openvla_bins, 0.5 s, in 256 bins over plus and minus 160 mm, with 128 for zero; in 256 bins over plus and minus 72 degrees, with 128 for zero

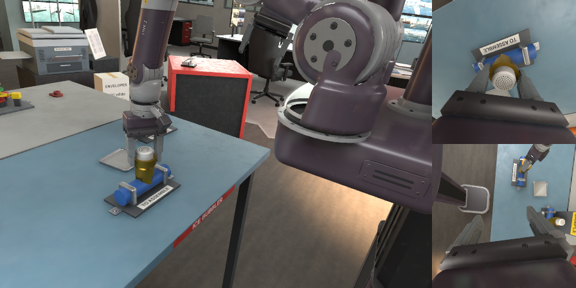R 120 -245 816, -41 91 6, -90 -42 10, 94. L -182 35 753, -11 89 44, -87 13 -48, 58. Base. Camera 490, 11 -89 -44

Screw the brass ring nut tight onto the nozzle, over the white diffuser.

128 128 128 128 128 128 255 128 128 128 117 222 174 135 128 128 128
